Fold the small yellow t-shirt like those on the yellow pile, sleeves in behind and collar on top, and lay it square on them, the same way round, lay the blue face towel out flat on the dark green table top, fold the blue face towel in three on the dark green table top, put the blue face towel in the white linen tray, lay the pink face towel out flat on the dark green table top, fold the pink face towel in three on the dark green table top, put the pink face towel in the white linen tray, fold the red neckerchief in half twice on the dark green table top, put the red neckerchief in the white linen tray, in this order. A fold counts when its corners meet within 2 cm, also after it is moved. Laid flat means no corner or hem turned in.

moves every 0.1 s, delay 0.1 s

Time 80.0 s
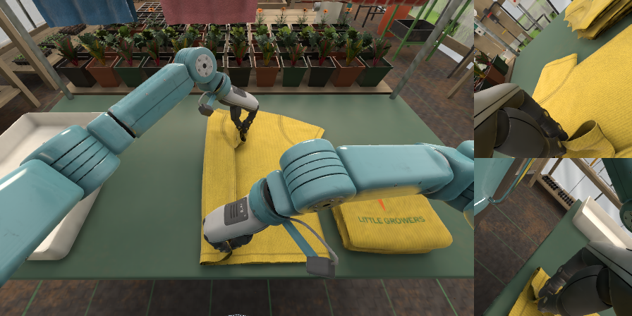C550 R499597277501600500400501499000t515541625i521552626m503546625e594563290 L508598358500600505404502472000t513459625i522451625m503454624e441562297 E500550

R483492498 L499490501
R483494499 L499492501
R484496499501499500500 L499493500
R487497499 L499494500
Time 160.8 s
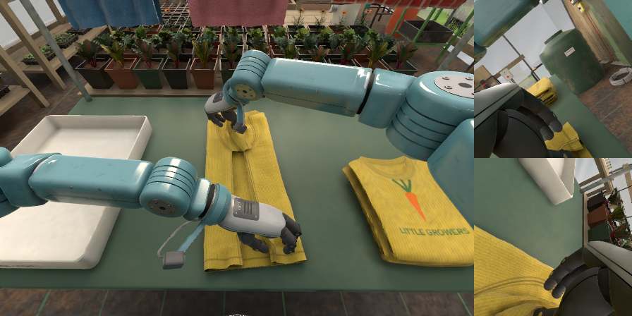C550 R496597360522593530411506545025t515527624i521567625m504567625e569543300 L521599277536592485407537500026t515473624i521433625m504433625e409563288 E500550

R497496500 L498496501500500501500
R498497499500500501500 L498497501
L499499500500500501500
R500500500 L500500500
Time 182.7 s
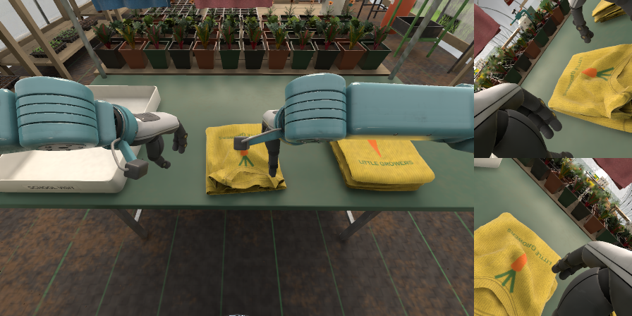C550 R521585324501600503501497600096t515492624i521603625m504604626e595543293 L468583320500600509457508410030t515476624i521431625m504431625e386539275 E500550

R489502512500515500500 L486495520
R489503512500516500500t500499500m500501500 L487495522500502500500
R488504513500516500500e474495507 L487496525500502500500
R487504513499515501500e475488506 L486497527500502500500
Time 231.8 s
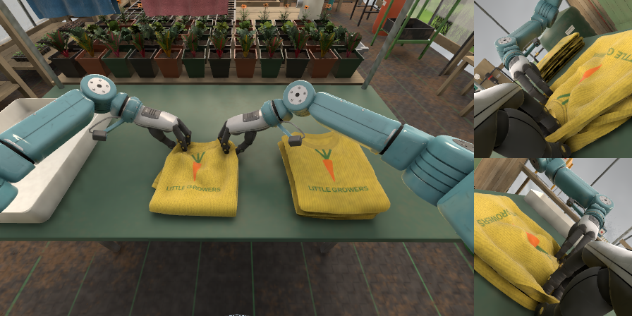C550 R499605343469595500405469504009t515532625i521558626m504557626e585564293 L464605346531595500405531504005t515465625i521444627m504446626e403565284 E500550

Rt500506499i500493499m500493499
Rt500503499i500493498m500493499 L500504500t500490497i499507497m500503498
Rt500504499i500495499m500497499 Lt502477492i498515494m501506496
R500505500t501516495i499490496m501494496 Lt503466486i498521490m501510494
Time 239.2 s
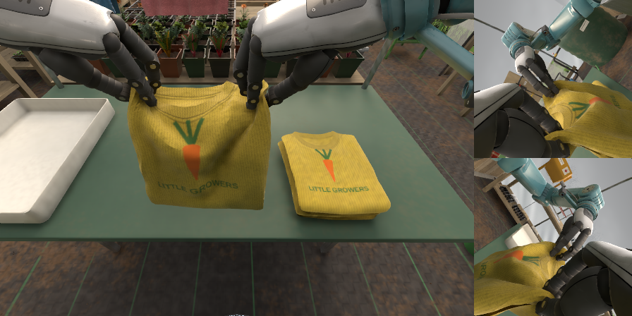C550 R511537303471590531405469500000t516536625i522551626m507550626e613526281 L475537305529590531405531500000t515464625i521447626m501450625e381538268 E500550

R532497497499499500500 L531496496
R532497497499499500500 L531497497499501500500
R532498497 L531498497
R531499497499500500500 L531498497
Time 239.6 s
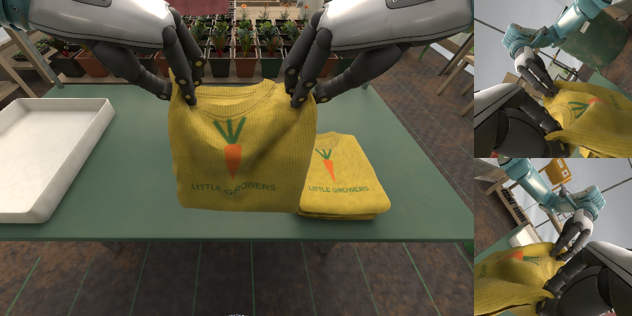C550 R525536302470591530405469499000t516536625i522551626m507550626e622530272 L489536303529591529405530500000t515464625i521447626m501450625e390535278 E500550

R531499497 L531498497e522489517
R531498497499500500500 L531499497499500499500e523489516
R532499498 L531499497
R532500498498499500500 L531500498499501500500
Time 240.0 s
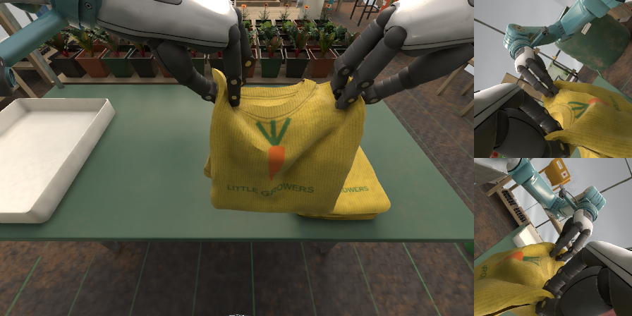C550 R538535300470591529405469500000t516536625i522551626m507550626e630533261 L502535302529591528405531500000t515464625i521447626m501450625e399531286 E500550

R531500498e511501475 L532499498
R531500498 L532500498499500500500
R532501498499500499500 L531500498
R532501498 L531501498
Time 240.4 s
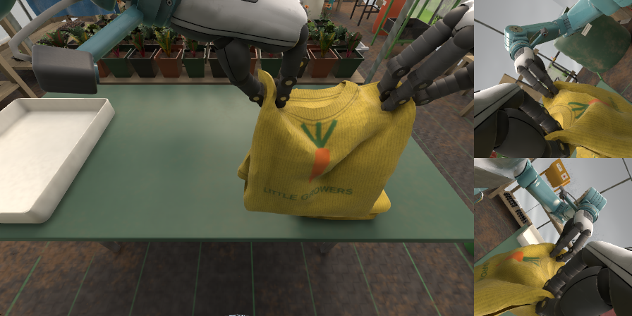C550 R552535299470591527405469499000t516536625i522551626m507550626e635534250 L516535301529592527405530500000t515464625i521447626m501450625e412527293 E500550

R531501499499500500500 L531501499499500499500
R531502499499500500500 L531502498
R531502499 L531502498
R530502498 L529502499500501500500
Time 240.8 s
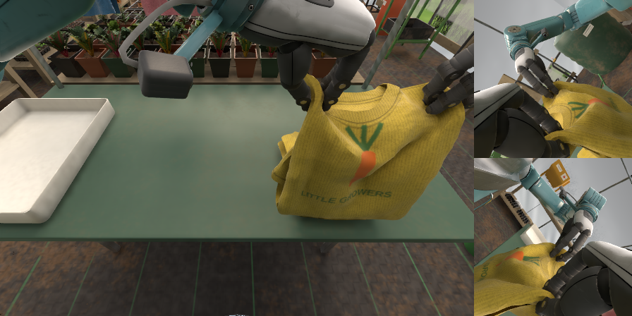C550 R566536299470592526405469500000t516536625i522551626m507550626e637535241 L529536300530592526405531499000t515464625i521447626m501450625e424525297 E500550

R527502499499499500500 L526502499499501500500e523494503
R520502500 L521502499
R514502500499500499500 L514501500
R508501499 L507501500
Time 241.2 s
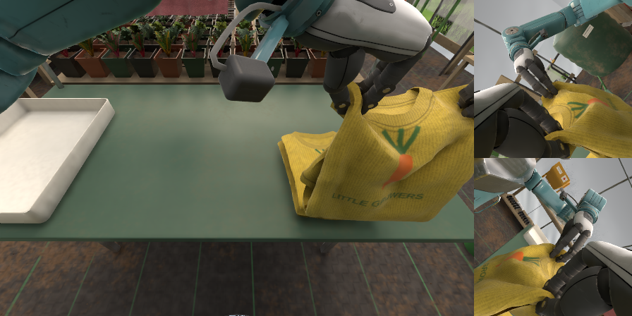C550 R576537298469592525405468499000t516536625i522551626m507550626e638535235 L540537300529592524405530500000t515464625i521447626m501450625e434523298 E500550

hold
L500500500
hold
hold
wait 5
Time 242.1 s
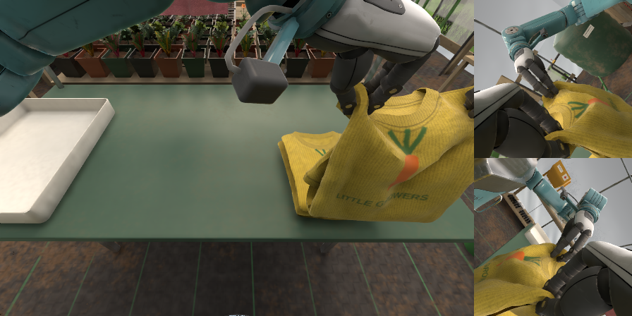C550 R577537298470592524405469500000t516536625i522551626m507550626e639535234 L541537300530592525405531500000t515464625i521447626m501450625e436523299 E500550

R500505503 L500505502
R500510506 L500510505
R500515510 L500514510
R500517514 L500516513
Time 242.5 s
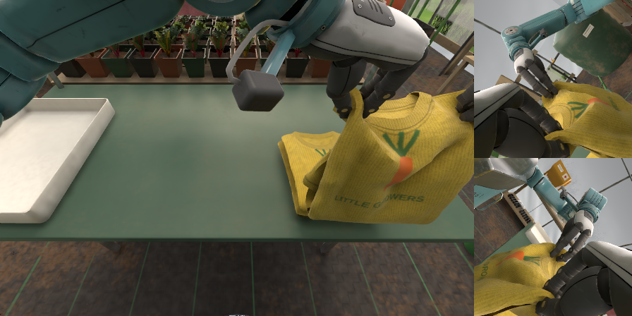C550 R577540300470592525405469500000t516536625i522551626m507550626e639535234 L541540301530592524405531500000t515464625i521447626m501450625e436525299 E500550

R500518516 L500518516
R500517517499500500500 L500517517499500500500
R500514519 L500514519
R500512520498499500500 L500512520498500500500
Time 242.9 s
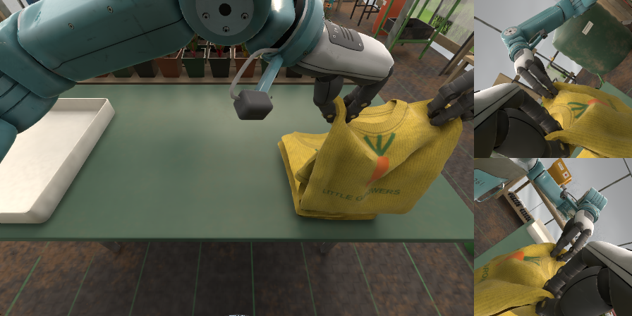C550 R577547307470592523405469500000t516536625i522551626m507550626e638537237 L541547308530593524405531500000t515464625i521447626m501450625e435530300 E500550

R500512521 L500512521
R500512520499500500500 L500512521499501500500
R500513520499500500500e495503517 L500513520498501500500
R500514519498499500500e495501516 L500514519
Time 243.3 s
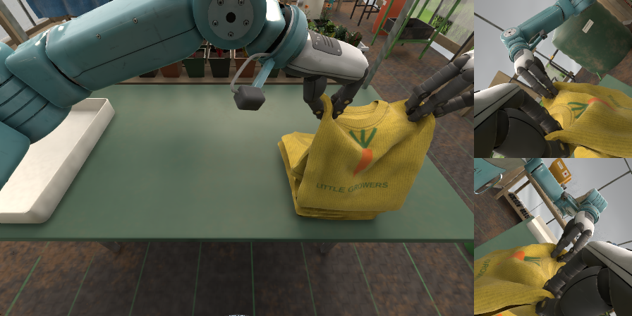C550 R577552315469593521405469500000t516536625i522551626m507550626e636539245 L541552317530593521405531500000t515464625i521447626m501450625e435535300 E500550

R500514519498499500500e494503517 L500515518498500499500
R500515518498500500500 L500515518498501499500
R500516518498500500500 L500515518498501500500
R500516517498499499500 L500516517498501500500
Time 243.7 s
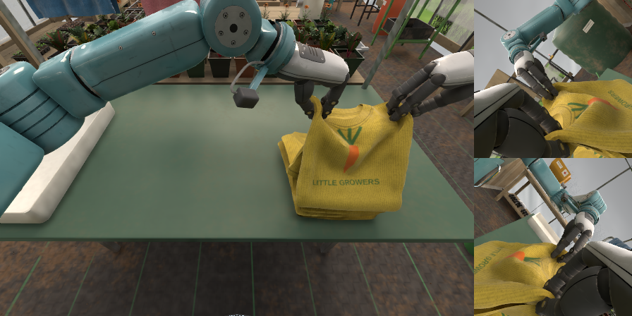C550 R577559324469593518405468500000t516536625i522551626m507550626e634541253 L541559325531593518405531500000t515464625i521447626m501450625e436540300 E500550

R500517516498499499500 L499517517498500500500
R500518516498500500500 L499518516498500500500
R500518515498500500500 L500518515498501500500
R500519514498499500500 L500519514497501500500
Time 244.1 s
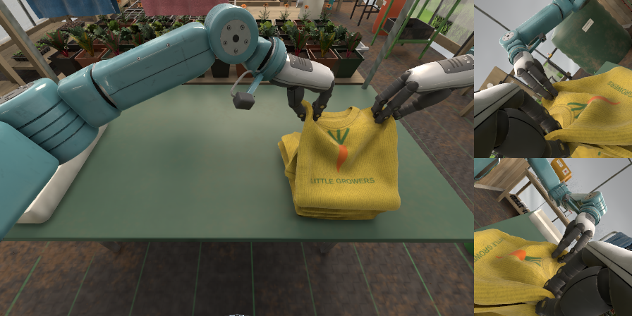C550 R577566331469594514405469500000t516536625i522551626m507550626e631544260 L541566332531594515405531500000t515464625i521447626m501450625e439545300 E500550

R499520514497499500500 L500520514497501500500
R499520513497499500500 L500520513497501500500
R500520512497499499500 L499520512497501500500
R500521511497499499500 L499521510497501500500e507507499
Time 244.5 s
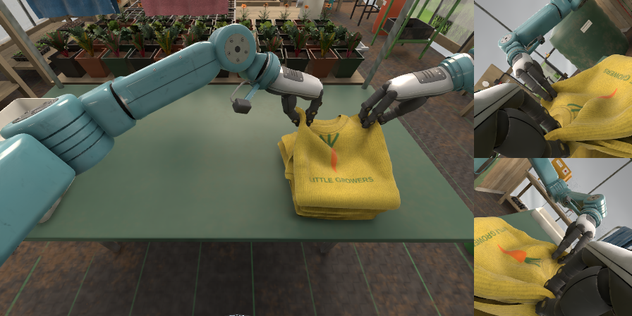C550 R577575336469594510405469500000t516536625i522551626m507550626e627547266 L541575337531595509405531500000t515464625i521447626m501450625e443551300 E500550

R500522509 L500522509
R500522508498500500500e493505509 L500522509498500500500
R500521507498499500500e492504509 L500521507498500500500
R499519506498499500500 L500519505498500500500
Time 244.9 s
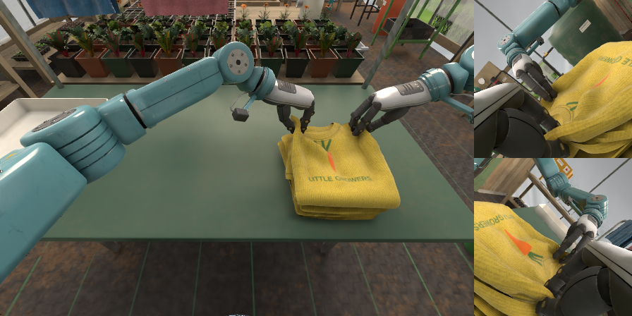C550 R577584340469595506405469500000t516536625i522551626m507550626e623550271 L541584341531595506405531500000t515464625i521447626m501450625e446554299 E500550

R499515503 L500515503499501500500
R500511501 L500511501
R500506501 L500506501
R500502500499500500500
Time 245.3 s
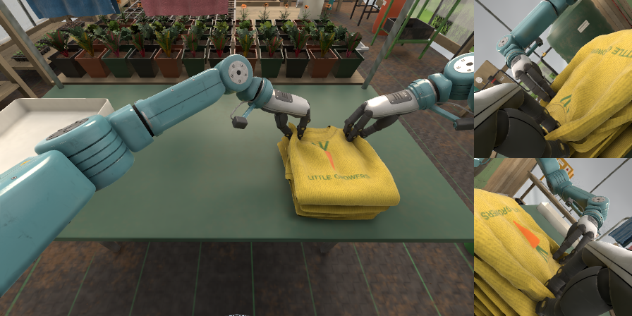C550 R577590341469595504405469500000t516536625i522551626m507550626e620552273 L541590342531595504405531500000t515464625i521447626m501450625e448558298 E500550

hold
hold
L500500500499500500500
hold
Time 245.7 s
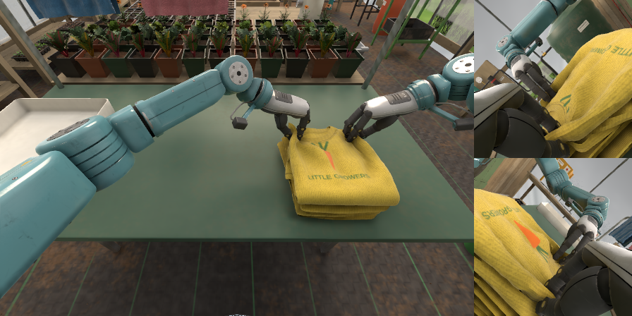C550 R577590341469595503405469500000t516536625i522551626m507550626e620552273 L541590342531595504405531500000t515464625i521447626m501450625e448558298 E500550

hold
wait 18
R502502501 L499502500
R504503501t502528488i498483492m498491495 L498503501500500501500t503471487i498518491m503507495
R506502501t500510496i499501499m498504498 L494502501t501490495i499502497m502496498
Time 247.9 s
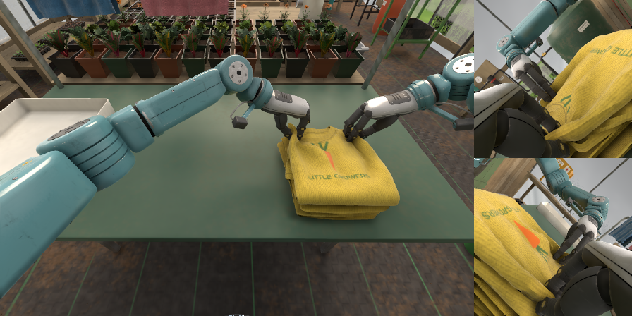C550 R577591341469595503405469500000t516536625i522551626m507550626e620552273 L540591342531595503405531500000t515464625i521447626m501450625e449558298 E500550

R509499501t499493499i500513499m498514499 L491499501t500507499i500488500m502485501
R511498501501500499500t500489500i501516500m500512499 L489499501t500511499i500483500m501484500
R511499501t500486501i501515499m500514500 L489499501499500501500t500514500i500486499m501486500
R511500501500500498500t500492500i500507499m500507500 L489499501499500502500t500507501i500494499m501494500
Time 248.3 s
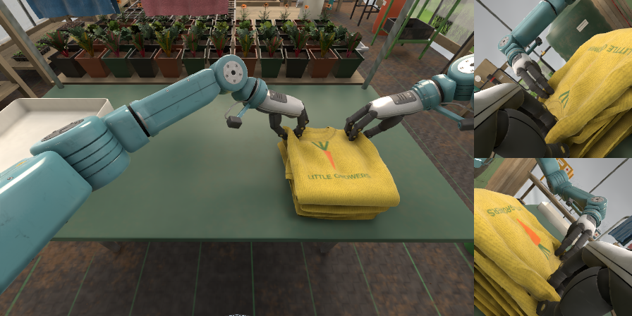C550 R580591341469595504405469500013t515533624i521562625m504561625e620552274 L537591343530595503405530500015t515467624i521437626m504438625e446558298 E500550

R511500501t500498500i500501500m500503500 L490499500500500502500i500500499m500499500
R511499500500500498500i500498500 L489499500i500502500
R511499500 L489499500500500501500t500499500
R511498500500500498500i500499500 L490498500500500502500
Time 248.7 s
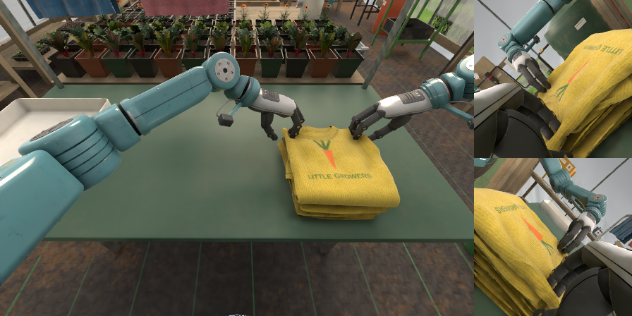C550 R585591342471596504404471500027t515526624i521568625m504568625e620551274 L532590343528596503404528499028t515474625i521431625m504432625e442558298 E500550

R510497500 L490497500
R509495500 L490495500500500501500
R509494499500500499500 L491494499500500501500
R508493499 L492493500
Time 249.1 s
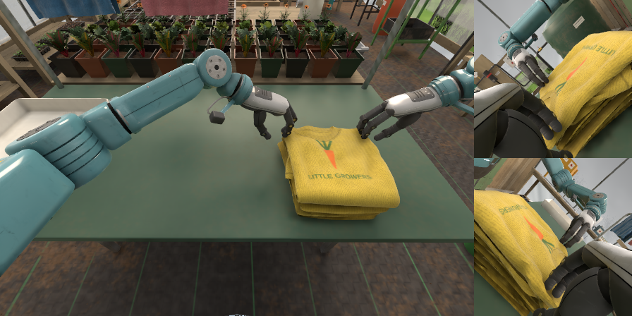C550 R590589342473596504404473500026t515526624i521568625m504568625e620550274 L528589343526596503404526499027t515474625i521432625m504432625e439557298 E500550

R508493499500500499500 L493492499500500501500
R508493500500500499500 L492492499
R508492500 L492492500500500501500
R507492499500500499500 L493493499
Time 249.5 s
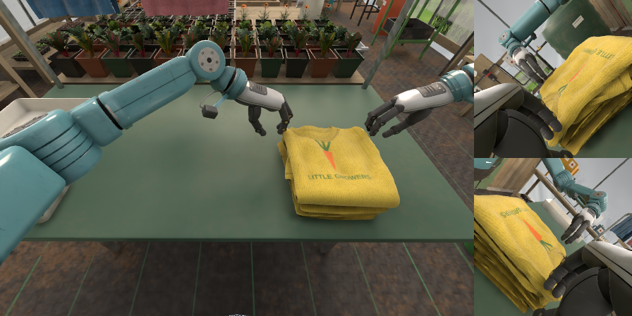C550 R593586341474597504403474500026t515526624i521568625m504568625e620549274 L524586343525597503403525499027t515474625i521432625m504432625e435556298 E500550

R506493499 L494493499
R505495499 L495494500e495493501
R503496500 L497496500
L498498500500500501500
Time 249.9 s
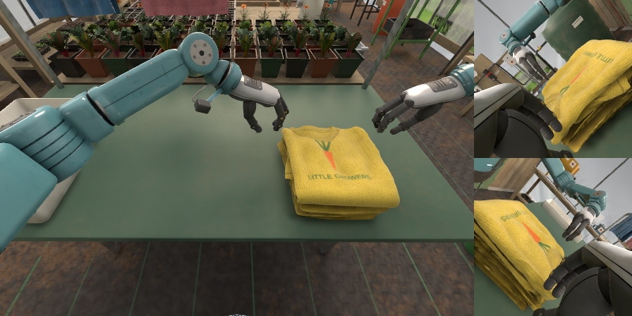C550 R596583341475597504403475500026t515526624i521568625m504568625e620547274 L522583342524597503403524499027t515474625i521432625m504432625e433554298 E500550

hold
L500500500
hold
L500501499
R500497498500502499500 L499502493499500498500
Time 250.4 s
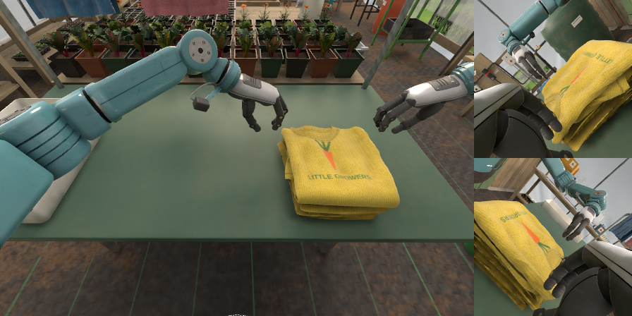C550 R596583341475597504403475500026t515526624i521568625m504568625e620547275 L521583342523597503403524499027t515474625i521432625m504432625e433553299 E500550

R498494496499504498500 L497503486499500497500
R496490494499506498500 L495504479499501496500
R495488492500508499500e516493480 L495505474499501495500
R494487491500509499500 L495507471499501494500
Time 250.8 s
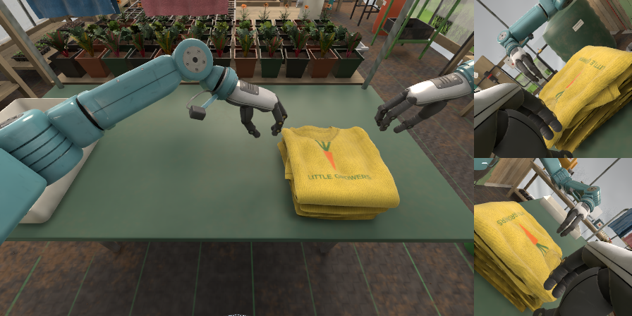C550 R596580340478597504403477505026t515526624i521568625m504568625e623546271 L520584337527596502404527500027t515474625i521432625m504432625e427556297 E500550

R493485490500510498500 L495507471499501493500
R490483490500511497500 L496509472499500492500
R488481489500513497500 L497511474498500491500
R484479488501515498500 L499512476499501492500
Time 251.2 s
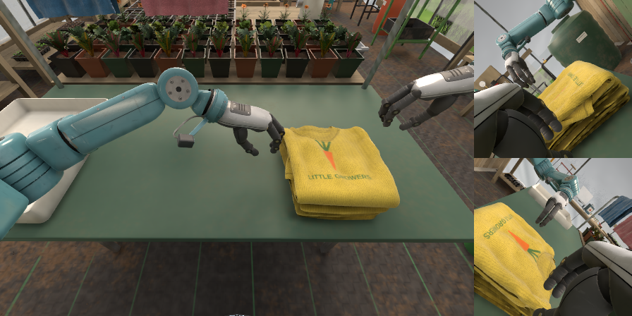C550 R593574336482598508404481520026t515526624i521568625m504567625e630543262 L519587324537593501407537500027t515474625i521432625m504432625e418563292 E500550

R482479488503515498500 L502513480499501493500
R482481489503514497500 L505513485500500494500e494513491
R482484491502513498500 L505512490500500495500
R485488494502510499500 L505510494500500496500
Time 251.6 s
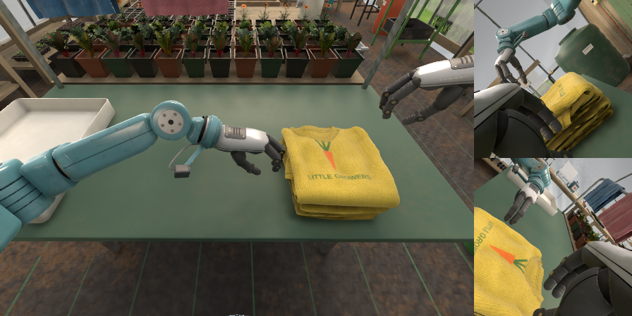C550 R586565331489598514410484539026t515526624i521568625m504567625e634539252 L520592316547588500412547500027t515474625i521432625m504432625e413571287 E500550

R489491496502507499500 L505507497
R494495498 L503503499500500499500
L501501500
hold
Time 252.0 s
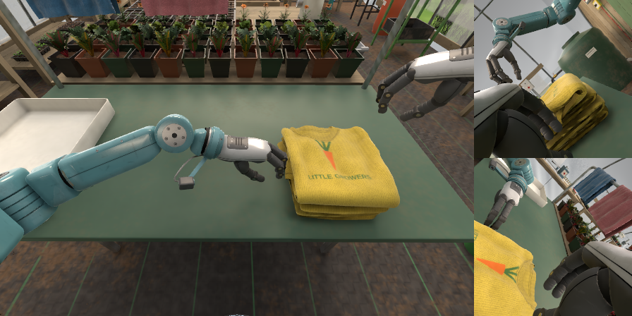C550 R581561329492598518414484549026t515526624i521568625m504567625e635538250 L521595314550587500413550500027t515474625i521432625m504432625e413574285 E500550

hold
L501500500
L503500500
L506500500
L507500500
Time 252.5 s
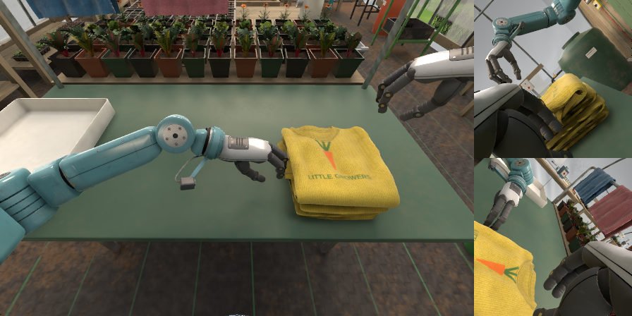C550 R581561329492598517414484549026t515526624i521568625m504567625e635538250 L522595314550586500414550500027t515474625i521432625m504432625e414574285 E500550

L507500501
L507500501
L508500500
L508500499
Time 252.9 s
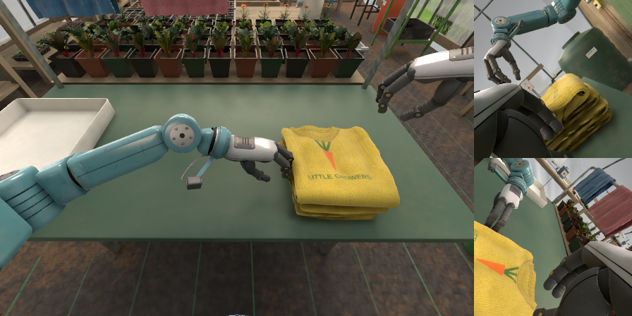C550 R581561329492598517414484549026t515526624i521568625m504567625e635538250 L525595314550587500413550500027t515474625i521432625m504432625e416574286 E500550

L507500500
L506500500
L505500500
L503500500
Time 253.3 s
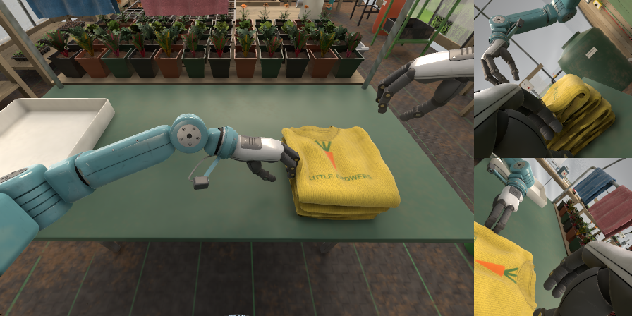C550 R581561329492598517414484549026t515526624i521568625m504567625e635538250 L528595314550587500413550500026t515474625i521433625m504432625e419574287 E500550

L502500500
hold
hold
hold
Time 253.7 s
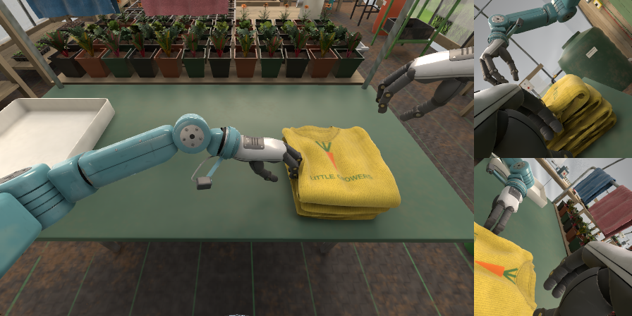C550 R581561329492598517414484549026t515526624i521568625m504567625e635538250 L529595314550587500413550500026t515474625i521433625m504432625e420574288 E500550

L496500500
L492500500
L487500500
L485499501500500501500
L485497502499500503500
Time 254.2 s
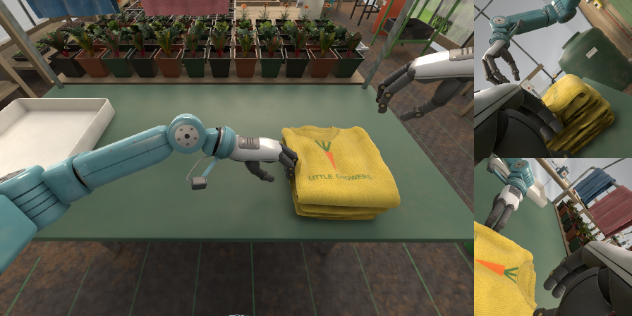C550 R581561329492598517414484549026t515526624i521568625m504567625e635538250 L526595314550586500414550500026t515474625i521433625m504432625e417574286 E500550

L486495504499498505500
L487493505499498505500
L488491506499498505500
L489490508499498504500e494485504
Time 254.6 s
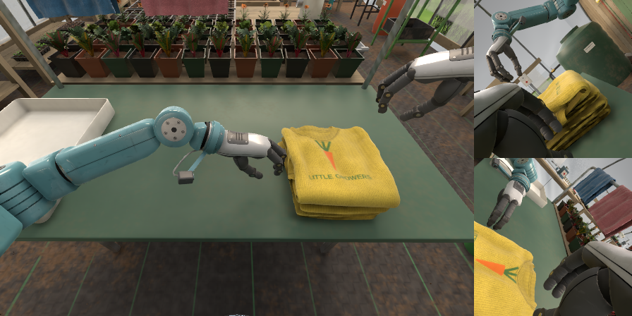C550 R581561329492598517414484549026t515526624i521568625m504567625e635538250 L520593316545589500411545497026t515474625i521433625m504432625e413571286 E500550

L490490508499498504500
L490491508499499503500
L489491508499499503500
L489490509500498503500
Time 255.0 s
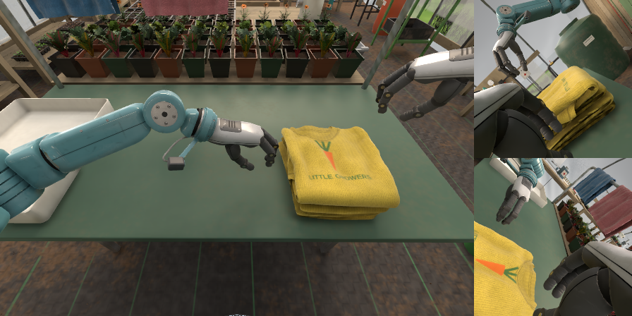C550 R581561329492598517414484549026t515526624i521568625m504567625e635538250 L515589319540592500409540495026t515474625i521433625m504432625e411565288 E500550

L490490508500498503500
L491490508499499503500
L492491507499499503500
L494493506
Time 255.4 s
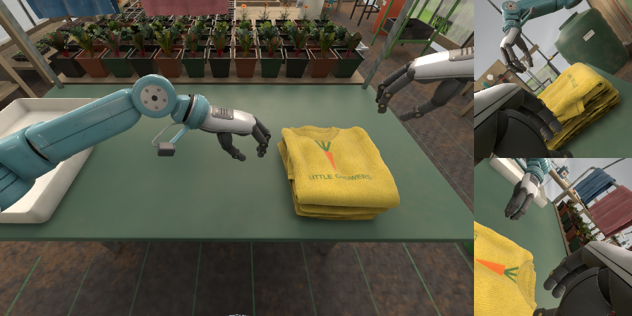C550 R581561329492598517414484549026t515526624i521568625m504567625e635538250 L510585322536593500407536492026t515474625i521433625m504432625e409562289 E500550

L495496504
L497498502500500501500
hold
hold
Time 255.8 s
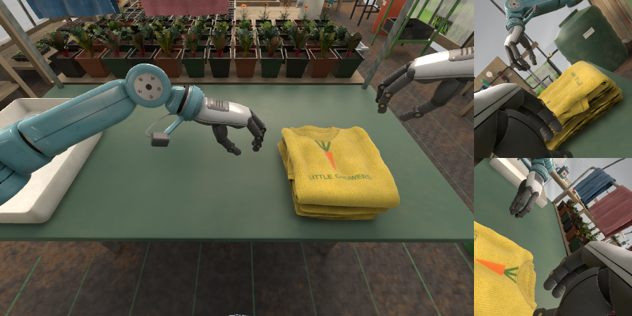C550 R581561329492598517414484549026t515526624i521568625m504567625e635538250 L508583324534594500406534492026t515474625i521433625m504432625e409560289 E500550

hold
hold
B501505500
B503513500
R498500500 B504522500
